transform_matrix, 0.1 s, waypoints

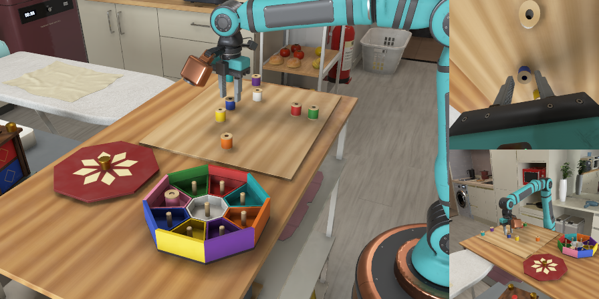R 732 12 52, 0 0 -100, -96 27 0, 43. Base. Camera 288 1107 579, 34 -79 -52, -93 -38 -2
matrix: -0.274 -0.962 0.001 0.732 -0.962 0.274 -0.002 0.012 0.002 -0.001 -1.000 0.052; gripper: 0.043
base: 0.000 0.000 0.000

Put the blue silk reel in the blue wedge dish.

matrix: -0.275 -0.962 0.000 0.731 -0.962 0.275 0.000 0.012 0.000 0.000 -1.000 0.045
base: 0.000 0.001 0.000
